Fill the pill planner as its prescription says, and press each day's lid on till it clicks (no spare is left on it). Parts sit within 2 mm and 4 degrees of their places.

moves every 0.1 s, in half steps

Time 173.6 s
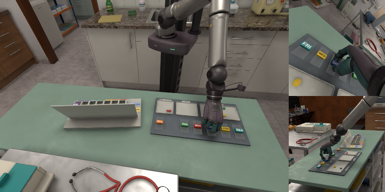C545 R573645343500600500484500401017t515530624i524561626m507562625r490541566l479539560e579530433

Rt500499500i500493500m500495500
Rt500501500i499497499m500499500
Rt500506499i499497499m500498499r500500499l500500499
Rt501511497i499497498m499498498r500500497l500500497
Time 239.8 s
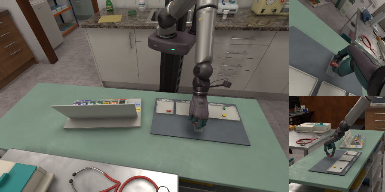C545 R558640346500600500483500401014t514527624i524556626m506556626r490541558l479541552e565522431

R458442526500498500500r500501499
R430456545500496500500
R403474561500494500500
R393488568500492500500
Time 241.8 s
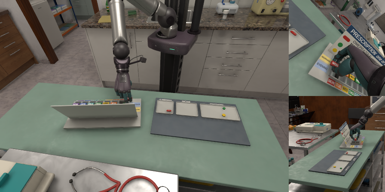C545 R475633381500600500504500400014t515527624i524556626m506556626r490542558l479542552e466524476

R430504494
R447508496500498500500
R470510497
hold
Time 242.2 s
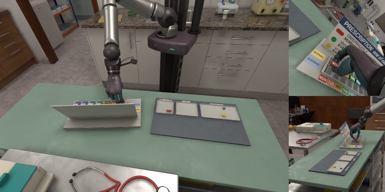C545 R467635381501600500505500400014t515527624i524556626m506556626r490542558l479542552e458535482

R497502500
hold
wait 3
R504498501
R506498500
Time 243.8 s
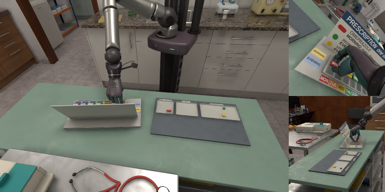C545 R467640380500600500502500400014t516527624i524556626m506556626r490542558l479542552e459535478

R501520501500500500500
R501524501
R500530503
R502532504
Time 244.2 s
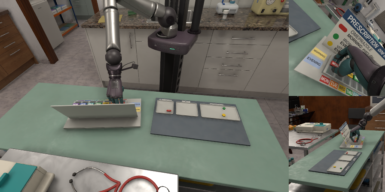C545 R467641380500600499502499400014t515526624i524555625m506555625r490542558l479542552e459535477

R500534506
R500532506
R500524506
R500514506
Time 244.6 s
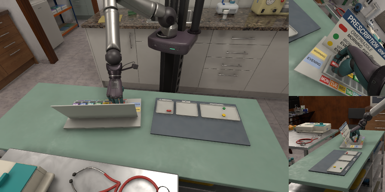C545 R467641380500600500502500400014t515526624i524555625m506555625r490542558l479542552e459535477

R500504506
R500496506
R502492504
R500490503
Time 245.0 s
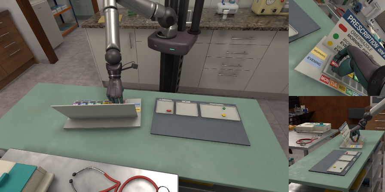C545 R467640380500600500502500400014t515527624i524556626m506556626r490542558l479542552e459535478

Rt500508498i499494498m500496498
R501492501
hold
hold
R501494501t500504499i499497499m500498499
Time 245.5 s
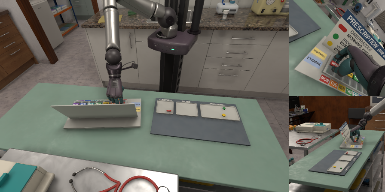C545 R467640380500600500502500400014t515527624i524556626m506556626r490542558l479542552e459534478

Rt500501500i499500500m499500500
Rt500498500i500502500m500502500
R501492501t500496500i500504500m500504500
R500484503t500493500i501514500m500512500r500500502l500499502e496504513
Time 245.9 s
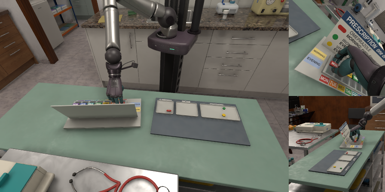C545 R467639380500600500502500400020t515524624i524559626m506559626r490542558l479542552e459534478

R502468504t500498500i500508500m500507500r500498503l500498504
R500450508t500489500i500516500m500516500r500497504l500499503
R502432515t500485500i499518500m500519500r500498504l500500503
R502422534t500488499m500517499r500500502l500500503
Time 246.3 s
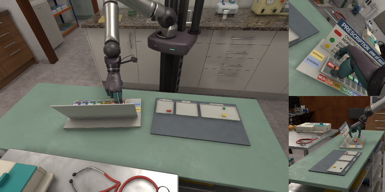C545 R467630381500600500502500400053t515511625i524579626m506579626r490539562l478540556e460532483

R501416552t500495500i500509499r500500502l500500502
R501420571r500500502l500500502e512468594
R502426579
R501438576r500500502
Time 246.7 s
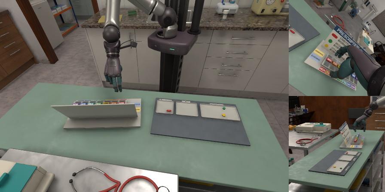C545 R467617393500600499502499400060t515509625i524584625m506584625r490539564l478540558e462525498

R501448568r500501502l501499501
R501460552l501499501
R502470540
hold
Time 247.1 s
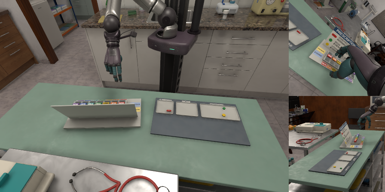C545 R467610402500600499502499400060t515509625i524584625m506584625r490540566l479539559e466522510

R502492510
hold
hold
hold
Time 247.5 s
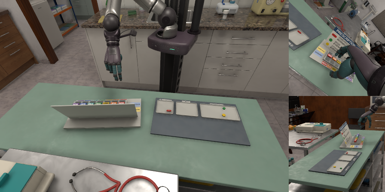C545 R467609403500600500502500400060t515509625i524584625m506584625r490540566l479539559e466522511

hold
hold
hold
hold
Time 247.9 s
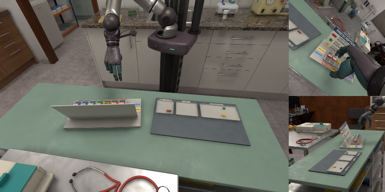C545 R467609403500600500502500400060t515509625i524584625m506584625r490540566l479539559e466522511

done
